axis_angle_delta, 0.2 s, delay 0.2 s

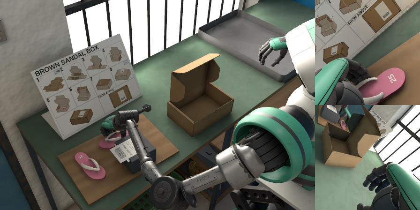R 389 -370 992, 17 20 -97, 61 74 26, 35, tips 15 22 124, 21 72 125, 4 72 126, -13 72 122, -27 75 109. L 589 317 844, -1 2 -100, -100 4 1, 52, tips 15 -10 125, 21 -78 126, 4 -77 126, -12 -81 121, -27 -76 110. Base. Camera -189 792 1867, 54 -48 -69, -66 -75 1

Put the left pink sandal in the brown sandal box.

right position: 0.0 0.0 0.0; thumb: 0.0 -0.1 0.0; middle: 0.0 0.0 0.0; ring: 0.0 0.0 0.0; little: 0.0 0.0 0.0
left position: 0.0 0.0 -0.1; rotation: 0.13 0.99 0.04 0.1; gripper: 4.8; thumb: 0.0 0.0 0.0; index: 0.0 0.9 0.0; middle: 0.0 0.0 0.0; ring: 0.0 -0.1 0.0; little: 0.0 0.5 0.0
base: 0.0 0.0 0.0
